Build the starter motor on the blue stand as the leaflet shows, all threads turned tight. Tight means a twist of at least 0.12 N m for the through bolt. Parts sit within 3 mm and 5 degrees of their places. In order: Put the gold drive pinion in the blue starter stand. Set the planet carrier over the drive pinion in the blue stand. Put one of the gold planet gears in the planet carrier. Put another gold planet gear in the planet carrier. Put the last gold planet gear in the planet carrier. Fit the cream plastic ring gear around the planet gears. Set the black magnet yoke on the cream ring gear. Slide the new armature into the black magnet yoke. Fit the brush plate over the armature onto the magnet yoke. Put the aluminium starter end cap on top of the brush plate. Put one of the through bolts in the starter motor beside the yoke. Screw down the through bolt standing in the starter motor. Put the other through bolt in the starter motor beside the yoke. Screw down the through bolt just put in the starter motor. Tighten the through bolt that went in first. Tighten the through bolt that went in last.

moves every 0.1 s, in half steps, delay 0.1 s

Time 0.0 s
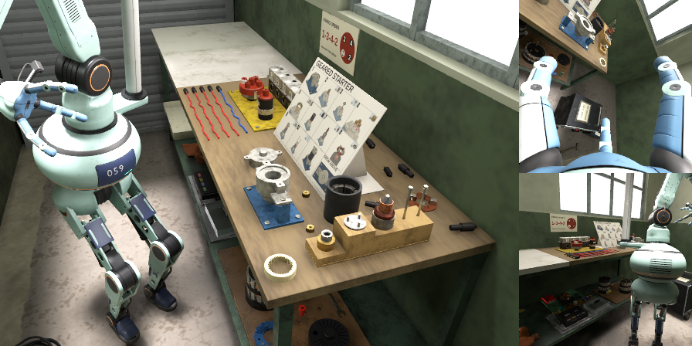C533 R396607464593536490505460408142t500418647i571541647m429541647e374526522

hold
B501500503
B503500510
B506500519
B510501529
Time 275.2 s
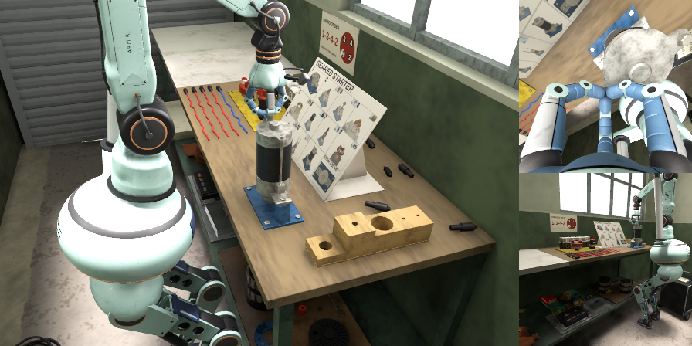C533 R505623500499600500422500437004t500490633i509505633m491505633e434520472

R500500500500494500500t500496500i504502500m496502500
R500500500500460500500
R500500500500426500500t500498500i502501500m498501500
R500500500500410500500
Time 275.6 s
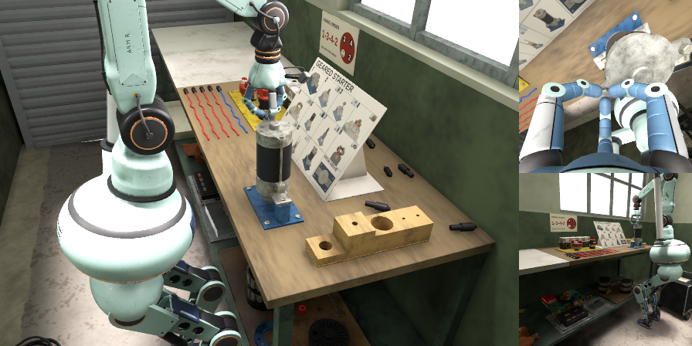C533 R505623500500600500435500424012t500486633i512507633m488507633e434520471

R500500500500408500500
R500500500500408500500
R500500500498414501500t500505500i496497500m505498500
R500500500498448501500
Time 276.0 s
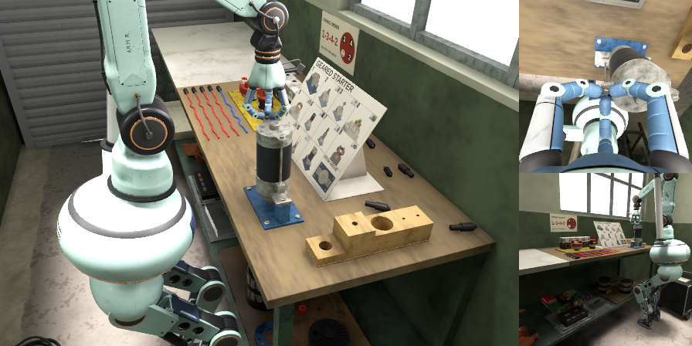C533 R505623500500600500498500400013t500486632i513507633m487507633e434520471

R500502500500482500500t500505500i495497500m505498500
Rt500505500i495498500m505497500
Rt500502498i496498497m504497497
Rt500503497i495497495m505497495
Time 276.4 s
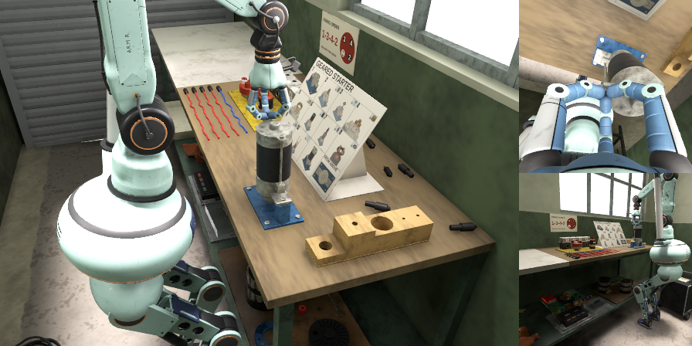C533 R505623500500600500514500401004t500490633i509505634m491505634e434520471

Ri495497495
R500502500501506502500m505497496
R500502500500538500500
R500502500500574500500t500504498i494497496m506496496
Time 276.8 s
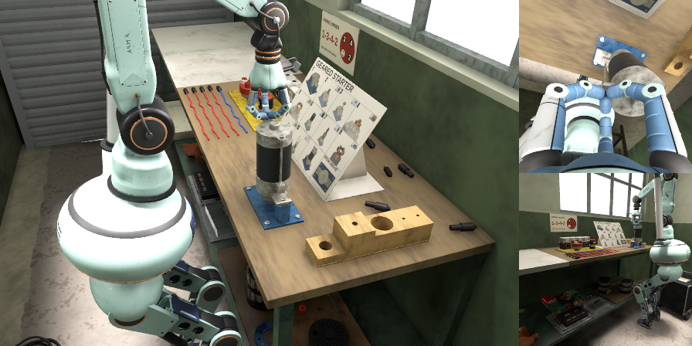C533 R505623500500600500509500400004t500490632i509505632m491505633e434520472

R500502500500588500500t500505497i493496495m507496495
R500502500500590500500i492496495
R500502500500594500500t500506496i492496494m508495494
R500502500500586500500i491495494m509495494
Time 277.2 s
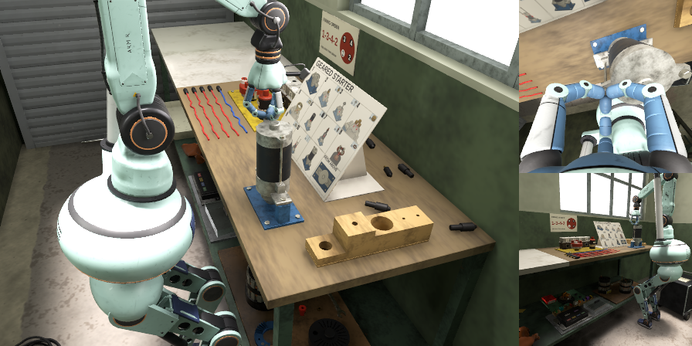C533 R505623500500600500447500415004t500490632i509505632m491505632e434520472

R500502500500554500500t500507495i490495493m510494493
R499502498500520500500
Rt500508495i489494492m511494492
Rt500509494i488494491m512493491
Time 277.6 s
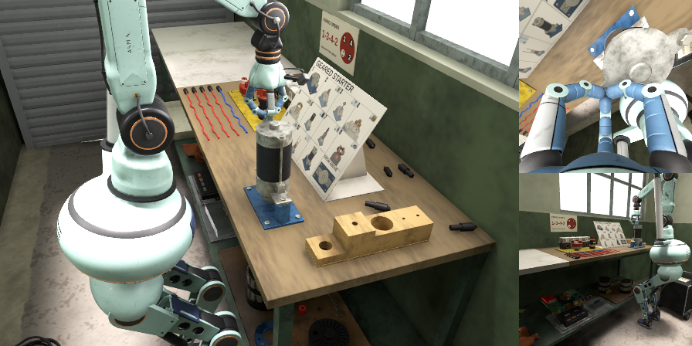C533 R505623500500600500422500437004t500490632i509505632m491505633e434520472

Rt500507495i491495493m509495493
R500500500t500502499i497498498m503498498
R500498500t500499500i501501500m499501500
R500492500t500496500i503502500m497502500
R500486500500492500500t500496500i504502500m496502500
R500484500500452500500i503502500
R499484498500408500500m498501500
